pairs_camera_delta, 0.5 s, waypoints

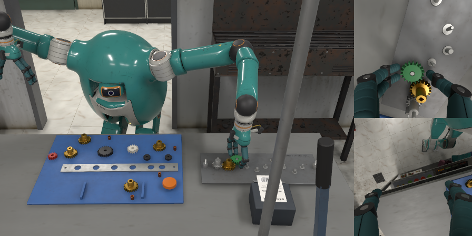R -645 -160 1463, 0 83 56, 97 14 -20, 126, tips 0 -75 146, 12 74 147, -12 74 147. L 220 147 1330, -3 80 60, 27 58 -77, 53, tips 0 36 145, 12 -34 146, -12 -34 146. Base. Camera 902, 0 -83 -56

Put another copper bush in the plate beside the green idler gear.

R: index index_x=+0 index_y=+0 index_z=+0 middle middle_x=+0 middle_y=+0 middle_z=+0 | L: position x=+0 y=-26 z=-18 grip=+1 thumb thumb_x=+0 thumb_y=+0 thumb_z=+0 index index_x=+0 index_y=+0 index_z=+0 middle middle_x=+0 middle_y=+0 middle_z=+0
